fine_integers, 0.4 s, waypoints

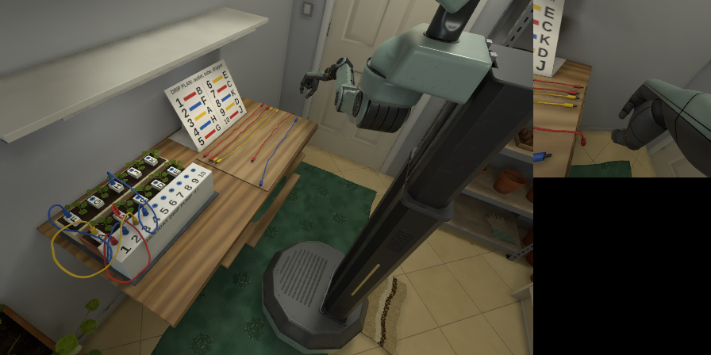R 483 -668 908, 23 16 -96, 89 -42 14, 14, tips 19 33 149, 21 80 150, 8 52 89, -14 48 80. Base. Camera 88 675 1613, 27 -64 -72, -88 -47 9
48251,-66779,90825,-26005,-16772,-4419,1439,1926,3253,14872,2050,7968,15011,834,5238,8914,-1363,4845,7988,0,0,0

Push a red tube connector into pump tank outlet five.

48256,-66783,81083,-26009,-16782,-4408,1393,1920,3317,14841,2024,7952,15012,829,5178,8910,-1365,4843,7944,-8,0,-2
